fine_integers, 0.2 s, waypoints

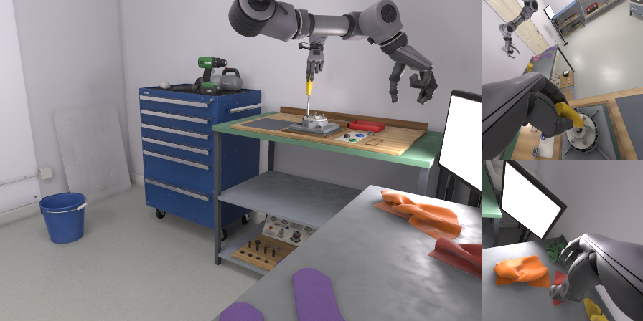R 380 -400 1120, 0 0 -100, 98 -18 0, 53, tips 15 13 124, 24 81 125, 5 81 126, -11 40 66, -27 38 59. L 397 447 1103, -4 0 -100, 36 93 -1, 21, tips 15 -25 124, 22 -61 125, 5 -61 125, -12 -43 55, -28 -40 51. Base. Camera -215 -1330 1243, 15 95 -29, 99 -15 1
37999,-40024,112043,-24074,-20166,2,5262,1476,1318,12425,2356,8074,12530,500,8087,12571,-1127,3975,6603,-2709,3782,5909,39715,44695,110342,-5606,-30527,108,2103,1505,-2493,12425,2167,-6088,12549,500,-6105,12462,-1177,-4273,5524,-2771,-3998,5088,0,0,0

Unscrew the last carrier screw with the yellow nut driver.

37982,-40058,112056,-24075,-20167,1,5294,1542,1245,12414,2384,8120,12529,500,8072,12568,-1140,3970,6608,-2713,3780,5916,39620,44655,109942,-2250,-30966,171,604,1966,-6289,10835,1969,-4014,11655,500,-4091,11276,-1164,-4254,5547,-2736,-3951,5110,2,3,0
